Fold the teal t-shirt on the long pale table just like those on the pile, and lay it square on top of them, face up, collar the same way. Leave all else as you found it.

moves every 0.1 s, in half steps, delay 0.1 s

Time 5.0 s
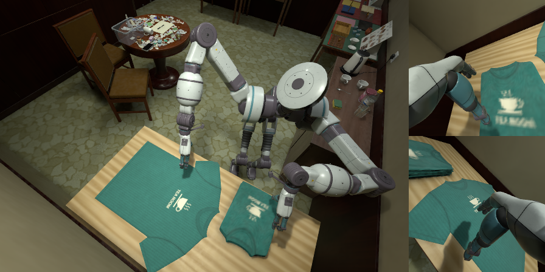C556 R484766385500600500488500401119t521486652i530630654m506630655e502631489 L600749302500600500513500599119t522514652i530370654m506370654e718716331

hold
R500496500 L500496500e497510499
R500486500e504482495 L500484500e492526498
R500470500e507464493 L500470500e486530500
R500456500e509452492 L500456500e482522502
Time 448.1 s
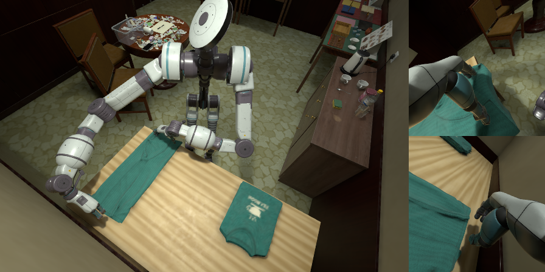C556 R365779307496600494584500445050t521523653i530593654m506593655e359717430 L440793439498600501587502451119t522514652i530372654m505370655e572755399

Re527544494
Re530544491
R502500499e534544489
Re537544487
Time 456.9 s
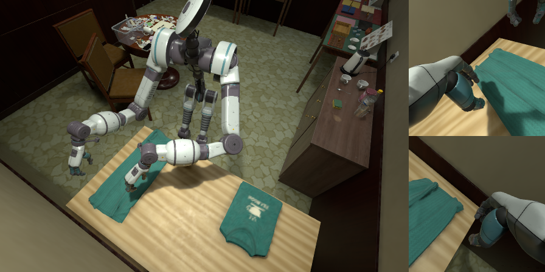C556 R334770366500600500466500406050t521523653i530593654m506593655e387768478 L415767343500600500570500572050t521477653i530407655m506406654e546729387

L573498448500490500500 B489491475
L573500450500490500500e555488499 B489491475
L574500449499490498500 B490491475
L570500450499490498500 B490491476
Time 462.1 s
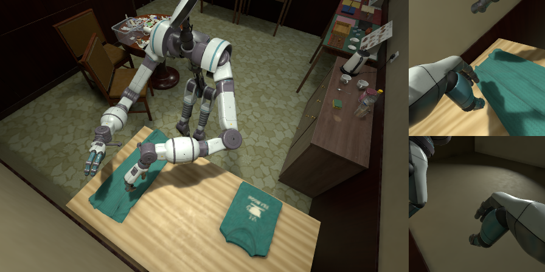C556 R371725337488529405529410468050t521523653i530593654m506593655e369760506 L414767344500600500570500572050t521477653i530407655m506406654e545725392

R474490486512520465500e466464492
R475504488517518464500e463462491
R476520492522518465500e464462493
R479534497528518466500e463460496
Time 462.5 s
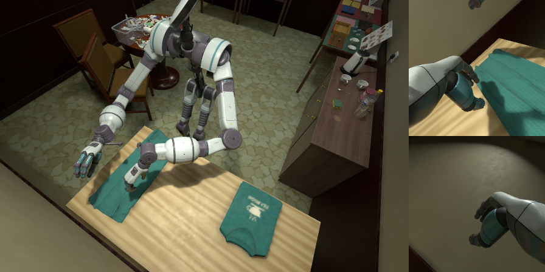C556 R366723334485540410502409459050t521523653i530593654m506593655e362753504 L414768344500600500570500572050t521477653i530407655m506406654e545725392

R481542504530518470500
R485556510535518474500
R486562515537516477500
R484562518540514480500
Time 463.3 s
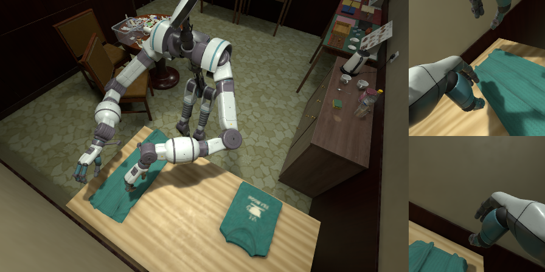C556 R360747340489581442464442427050t521523653i530593654m506593655e350738502 L414768344500600500570500572050t521477653i530407655m506406654e545725392

R486544526540500495500e490474485
R486536526537498494500e490472485
R488530525535494495500e492474484
R491528523534492496500e494478485
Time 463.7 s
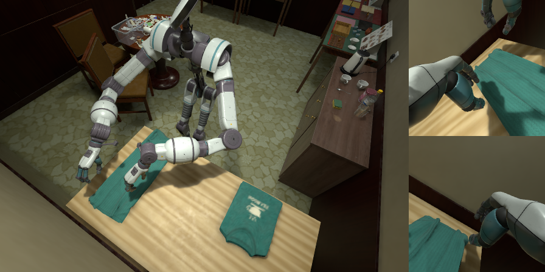C556 R357757346492593465461465415050t521523653i530593654m506593655e348733500 L414767344500600500570500572050t521477653i530407655m506406654e545725392

R493522522529490497500e494480485
R496514519527490496500e495480486
R498512518522490497500e498482489
R498508516519490496500e499486488
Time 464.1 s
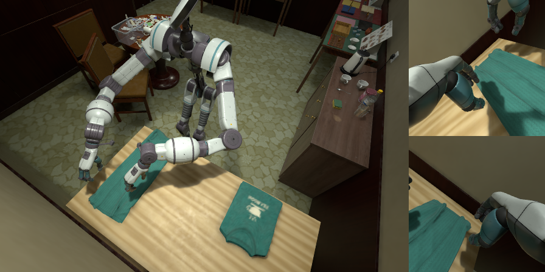C556 R356762352496599485467484407050t521523653i530593654m506593655e347729497 L414768344500600500570500572050t521477653i530407655m506406654e545725391

R500506514517490496500
R502506513514492495500
R501502509511494498500
R500500507508496497500
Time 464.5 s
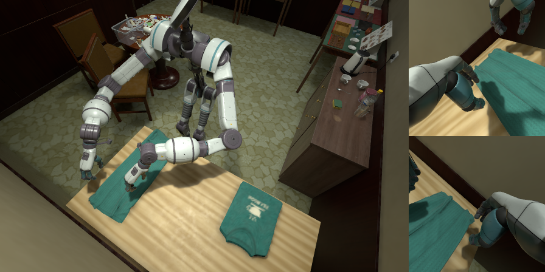C556 R356764355499600496473496404050t521523653i530593654m506593655e347727495 L414768344500600500570500572050t521477653i530407655m506406654e545725392

R501500504506496498500
hold
hold
hold
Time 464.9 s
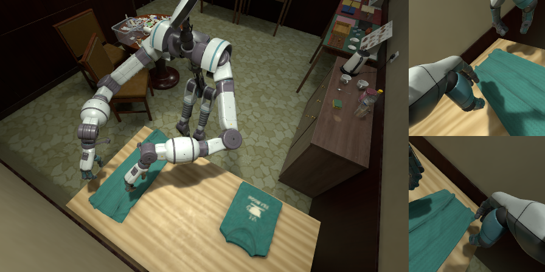C556 R356763356500600500475500403050t521523653i530593654m506593655e347726494 L414767344500600500570500572050t521477653i530407655m506406654e545725392

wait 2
R498502494 L494500492
R495506486 L490502482
R491512477 L483504471
R489518469 L476508461
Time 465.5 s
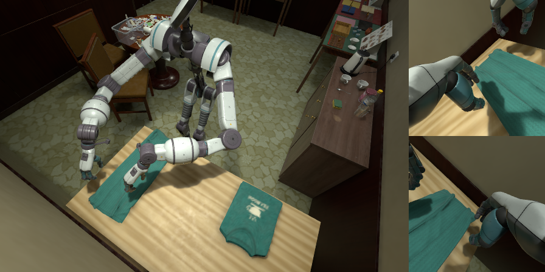C556 R356764355500600500475500403050t521523653i530593654m506593655e347725493 L413767342500600500570500572050t521477653i530407655m506406654e543725391

R486522461 L470510453
R485524457 L467514445
R485526457498500501500 L466516443
R485528457 L467520445
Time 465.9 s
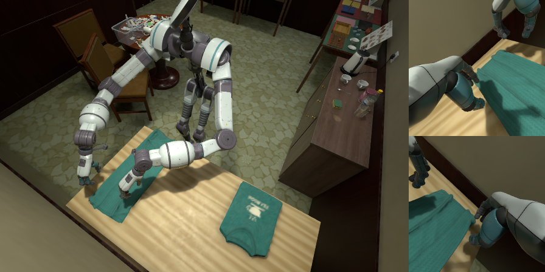C556 R353768348500600501475501403050t521523653i530593654m506593655e351725487 L408769333500600501570500572050t521477653i530407655m506406654e535724390

R483530458 L467522448e447492497
R486532459 L468526449e446490498
R486532461 L470526448e447492500
R486534461 L471530450
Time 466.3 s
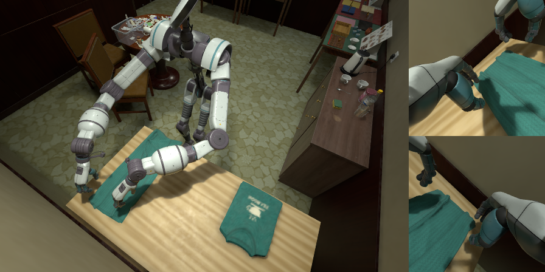C556 R350774340500600500475501403050t521523653i530593654m506593655e357724479 L401774323500600501570499572050t521477653i530407655m506406654e524723390

R486536461 L469532451
R486536461 L469530451
R487540463 L469534451
R488544465 L473542453
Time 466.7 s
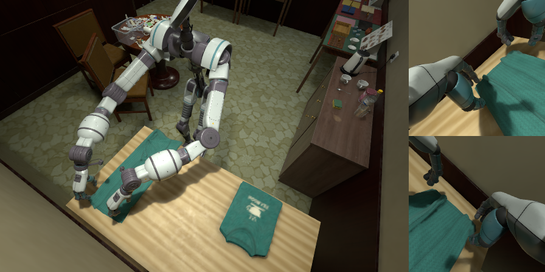C556 R348781332500600500475500403050t521523653i530593654m506593655e364722471 L395779313500600501570499572050t521477653i530407655m506406654e512722391

R489542469 L474546458
R490542475 L479548461
R494542485 L484548472
R496538491 L490544482
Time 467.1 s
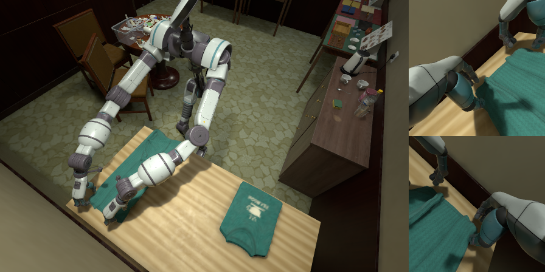C556 R346790326501600500475500403050t521523653i530593654m506593655e373719462 L390788304500600501570499572050t521477653i530407655m506406654e496720394

R497528495 L494536492
R498520497 L497526495
L499516498
R499504498
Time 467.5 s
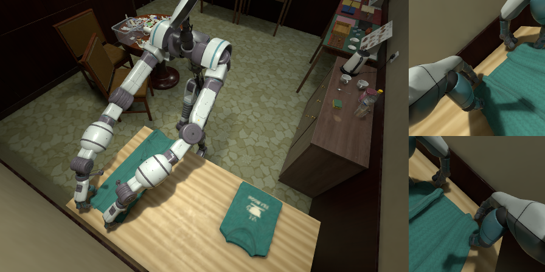C556 R345796325500600500475500403050t521523653i530593654m506593655e379719458 L388796301500600500570500572050t521477653i530407655m506406654e488720396

R500502500
hold
hold
hold
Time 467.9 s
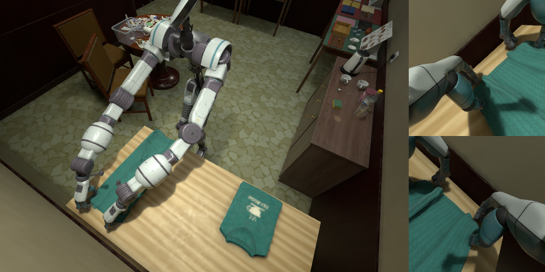C556 R345797325500600500475500403050t521523653i530593654m506593655e379718457 L388796301500600500570500572050t521477653i530407655m506406654e488720397

hold
R501500497
hold
hold
R500500500
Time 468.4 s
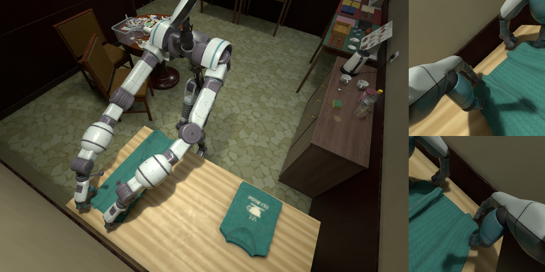C556 R345797324500600500475500403050t521523653i530593654m506593655e380718457 L388796301500600500570500572050t521477653i530407655m506406654e488720397

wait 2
R503502501 L500502500
R507508500 L500506500
R509512499 L500510500
R509512499 L500510500
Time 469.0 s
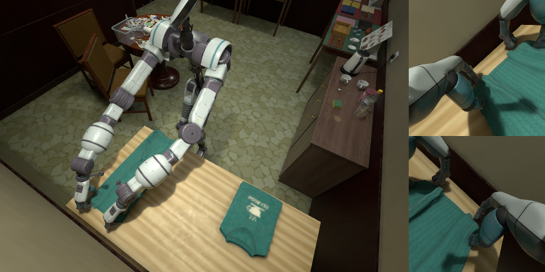C556 R345798324500600500475500403050t521523653i530593654m506593655e380719457 L388797301500600500570500572050t521477653i530407655m506406654e488720397

R507510500 L502508499
L500506500
R500506500 L500506500
hold
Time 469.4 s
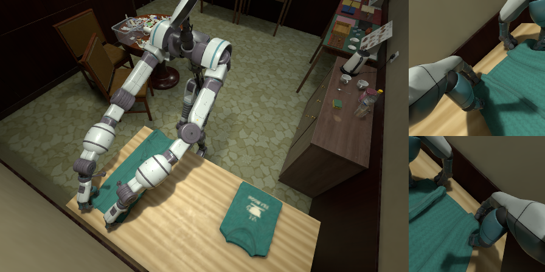C556 R347800324500600500475500403050t521523653i530593654m506593655e381719457 L388798301500600500570500572050t522477653i530407655m506406654e487720397

hold
R500504500
hold
hold
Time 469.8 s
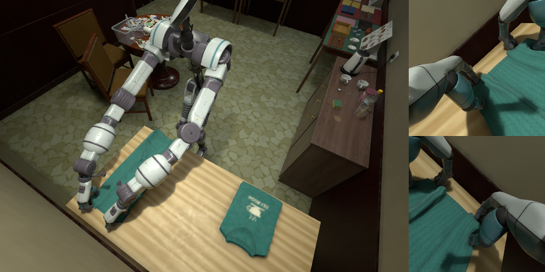C556 R347800324500600500475500403050t521523653i530593654m506593655e381719456 L388798301500600500570500572050t521477653i530407655m506406654e486720398

R497504499
hold
Rt501498501 Lt500501500
hold
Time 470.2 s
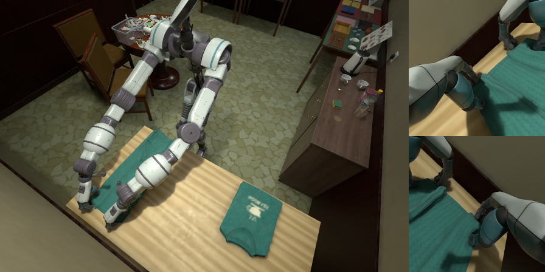C556 R347800324500600500475500403050t521523653i530593654m506593655e381719456 L388798301500600500570500572050t521477653i530407655m506406654e486720398

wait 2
R500506500t501498500
L500506500
Rt501501500 Lt500500499i500501500
R499504503t501506499i500497500m500498499 L501504502t500494499i500505499m500501500
Rt501514498i500492499m500495499 L504504502t501485497i500511498m500504499
R499506506t502523495i500486498m500492498 L504504502t502474494i500517496m500508498
Rt503533490i500480495m500488497 L504504502t504465490i500522494m501512497
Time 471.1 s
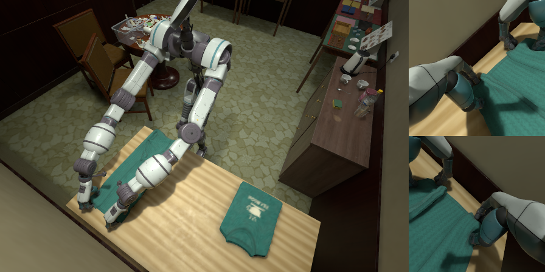C556 R347800325500600500475500403043t522528653i530590654m506592654e381720457 L389799302500600500570500572043t521473652i530412654m506408654e487721397

R501504504t502525493i500484496m500490498 Li500516496m500511498
R502500503t501513497i500490498m500492499 L502500503t501486496i500510498m500509499
R502504506t500500501i500497500 L502500503t500496500i500506499
R500506507t499496502i500498501m500498501 L503504505t499501502i500504500m500502501
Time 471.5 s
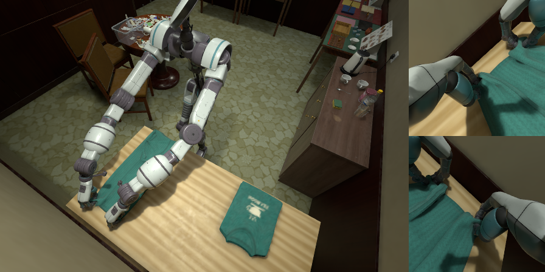C556 R347800325500600500475500403003t524554647i530575651m506579652e379722459 L389799302500600500570500572004t524447647i530426651m506420651e490722397

R499506506t499494503i500500501 L504504502t499504503i500502501
R499506506t499494503i500501501m500501502 L504504502t499505503i500501501m500499502
R502506503t499491503i500503501m500502501 L504504502t499509503i500497501m500498501
R502508506t499488503i500504501m500502501 L505506504t499511503i500495501m500499501
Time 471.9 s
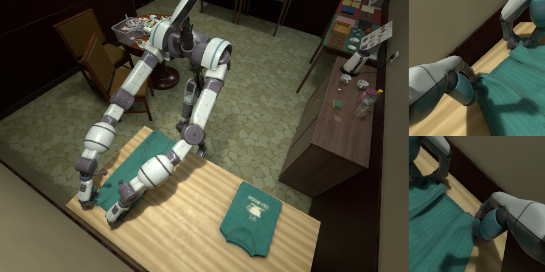C556 R347801326500600500475499403007t523549649i530575653m506578653e378723461 L390799303499600500570501572006t522451650i530427653m506422653e491723397

Rt499487504i500504502m500501501 L505506504t499511503i500494502m500499501
R502508506t499492503i500501501m500499501 Lt500506502i500498501m500501501
R502508506t500499501m500499500 L502506503t500499500m500499500
Rt501510498i500492498m500496499 L502508503t501489497i500506498m500503499
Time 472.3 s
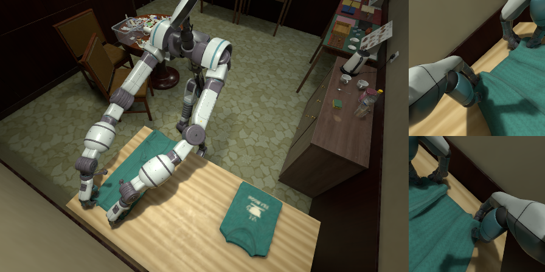C556 R348800327500600500475499403017t522542652i530579655m506580654e377724462 L391799304499600500570501572018t521460652i530422654m506420654e493724397

R499508506t502518494i500487495m500493497 L502508503t502481495i500511497m500505498
R501506504t503526490i499482493m501491496 L504506502t504473490i499518494m500509497
R501506504m501492497 L504504502t504473488i499518493m501509496
R499504503t503525489i499483494m500493498 L504504502t504474488i499519493m501509497
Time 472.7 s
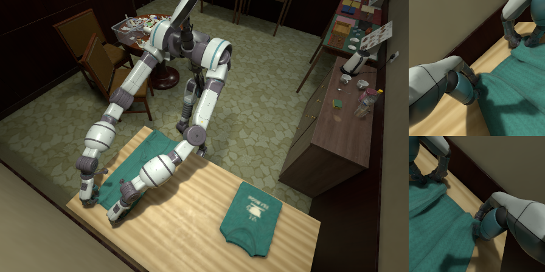C556 R348800329500600500475500403001t522551650i530572652m506574652e375725464 L391799304499600500570501572002t522448650i530428653m506425653e495725396

R501504504t504526488i500482493m500492497 L504504502i500519492
R501504504t504527488i500480493m500492497 L504504502t504474488i500520492m500507498
R501506504t504527487i500479492m501491497 L504504502t504473487i500522491m500508497
R501506504t504527487i500478492 L504504502
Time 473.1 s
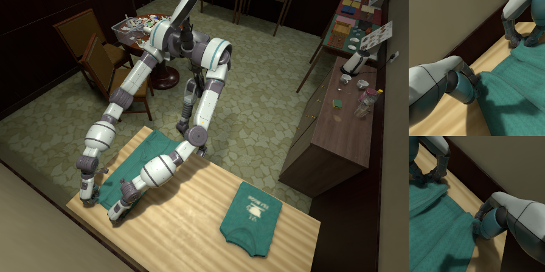C556 R348800329500600500475500403000t522553650i529573653m506572652e374726465 L392799305499600500570501572000t522447650i530427653m506428652e497725396

Rt504528486i500477491m501490496 Lt503473487i499523491m500508497
Rm500490496 L501506502t503473487
Rt504529486
Lt503472486i497523490m501508497
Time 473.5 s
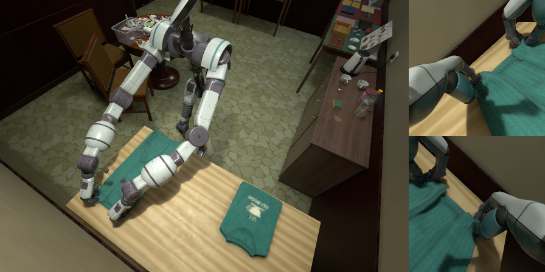C556 R348800330500600500475499403000t522553650i532572654m506571653e373727466 L392799305499600500570501572000t523446650i533429654m506430652e498726396

Rt504529486
Ri497477490m501490496 L498506501
hold
Li493521491
hold
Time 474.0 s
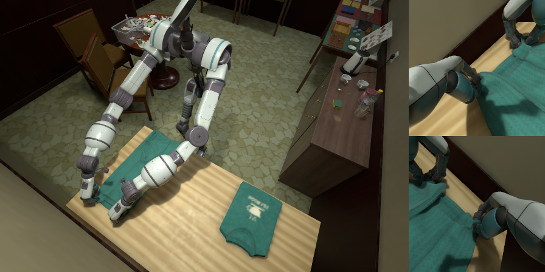C556 R348800330500600500475500403000t522554650i533572654m506571653e373727466 L392799305499600500570501572000t523445650i536430653m506431652e498726396

Lt504472486
Li500523490m500509496
hold
hold
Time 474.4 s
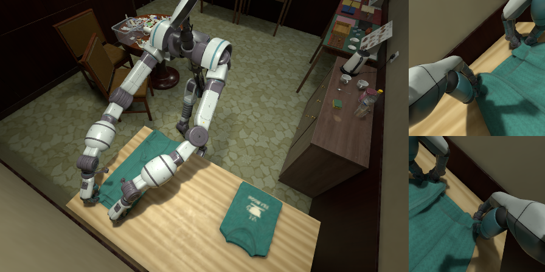C556 R348800330500600500475500403000t522554650i533572654m506571653e373727466 L392799306499600500570501572000t519445650i528429654m506429653e498726396

Li498523490
Lt506471486m501509496
hold
hold
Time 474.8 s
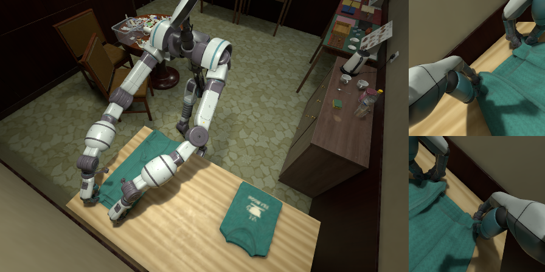C556 R348800330500600500475500403000t522554650i533571654m506571653e373727466 L392799305499600500570501572000t521445650i534431654m506431653e498726396

hold
R499498503 L502498503i494522490
R501490509 L505490507
R504478517497500499500 L509476513498500501500
R510466522496498501500 L512466518497502502500i497524490
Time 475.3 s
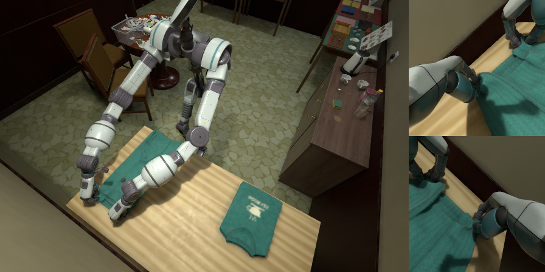C556 R348800330500600500475500403000t521554650i533571653m506571653e372727467 L393798306500600500570500572000t519444650i531430654m506430653e499726396

R514460527494500502500 L518460526495502503500i498524489m501510495
R519458531494500502500 L519460531495500503500
R521464534493500500500 L520462533496500505500t506471485m501511495
R519464535493500500500 L518464534496500505500i491519491
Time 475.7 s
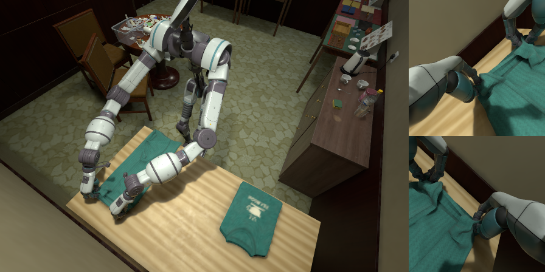C556 R351792335498600496475495403000t521554650i533571653m506571653e364731477 L396790310498600496570504571000t520444650i538434653m506430653e511728394

R518464534493500500500 L518464534496500505500
R518464534491500501500 L518462534495500506500
R519462535491500501500 L520464533495500506500i501523489e558504499
R519466535491498501500 L521466534495500506500e555504499
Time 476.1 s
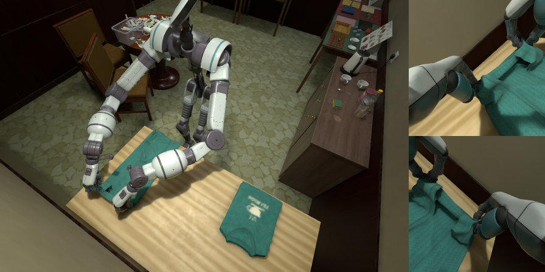C556 R354784342497599490475489404000t521554650i533571653m506571653e358735487 L399782317494599492570510571000t514443649i526432654m505429654e523730393

R520464533491498501500e475504541 L519466531495500506500e549502501
R517470529493500500500 L516468530495500506500i497522490
R514474524494500502500t505528486 L514476524496500505500
R510486518 L510484518i495519491
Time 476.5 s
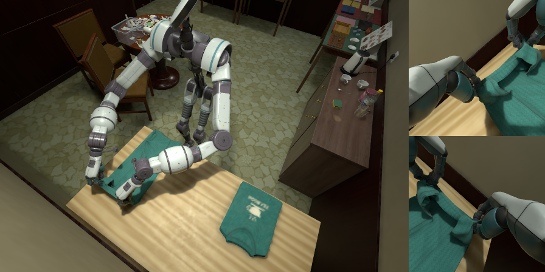C556 R358776348496598483476483405000t521554650i533571653m506571653e353737496 L403775323489599487569517571000t517443649i534434653m506429655e533731394

R506494508 Li492515492
L501498502
Lt509473487
Li495518491
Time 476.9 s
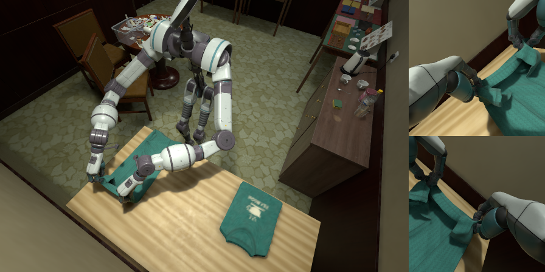C556 R359774351495598482476481405000t521555650i533571653m506571653e352737499 L404773325488598487569518571000t515441648i534436653m506428654e536731394

hold
Lm501514493
Lt510474487i492515493
Li492513494m501516493
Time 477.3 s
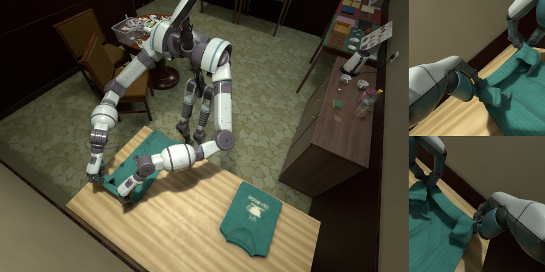C556 R359774350495598482476481405000t521555650i533571653m506571653e352737499 L404773325488598487569518571000t516440649i537440651m506427655e536731394

Li493514493
Li495517491
L500500500498500501500t511474487
hold
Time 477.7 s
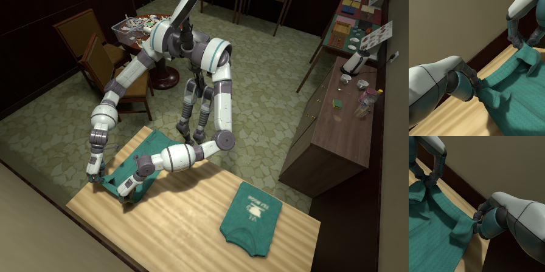C556 R359774350495598482476482405000t521555650i533571653m506571653e352737499 L404773325488598487569518570000t515440649i535439652m507427655e536731394

Li492513493
hold
Li494514493
Li498518491
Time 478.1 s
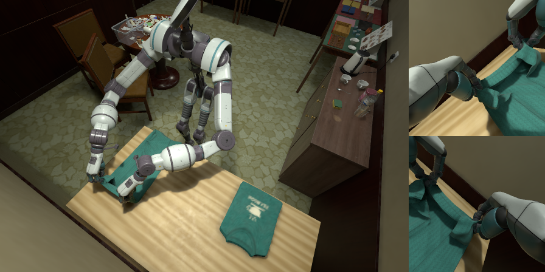C556 R359774350495598482476482405000t521555650i533571653m506571653e352737499 L404773325487598486569519570000t512438648i530437652m506426656e536731394

hold
Li495510494m500519491
hold
Li497511494
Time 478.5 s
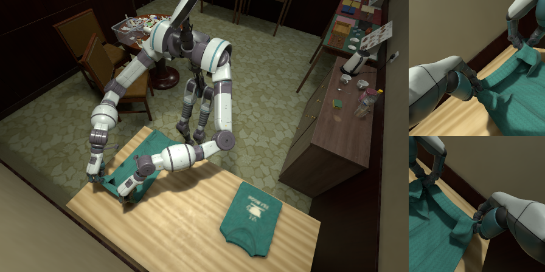C556 R359774350495598482476482405000t521555650i533571653m506571653e352737499 L404773325487598486569519570000t512438648i532443650m507425656e536731394

hold
Li498513493
Lt518476489i502516492
hold
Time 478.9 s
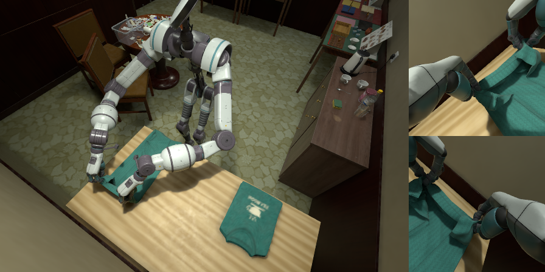C556 R359774350495598482476482405000t521555650i533571653m506571653e352737499 L404773325487598486569519570000t507437647i528441651m506425656e536731394

Li499510495
Li499509495
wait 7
R502494506497500499500 L503494505498500501500
R505486511494500502500 L507486510498500504500
